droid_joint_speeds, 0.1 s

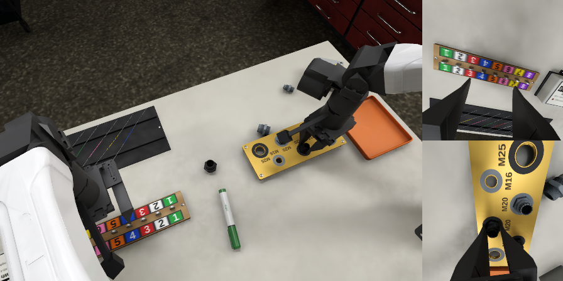R joints 23 18 104 58 90 111, 372 -119 32, 0 1 -100, 100 4 0, 23. L joints -6 29 69 81 93 -9, 415 351 115, 1 5 -100, 5 100 5, 75. Camera 241 217 612, 42 -23 -88, -52 -85 -3

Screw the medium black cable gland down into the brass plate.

[0.00, 0.00, 0.00, 0.00, 0.00, 0.06, 0.45, 0.00, 0.00, 0.00, 0.00, 0.00, 0.00, 0.00]
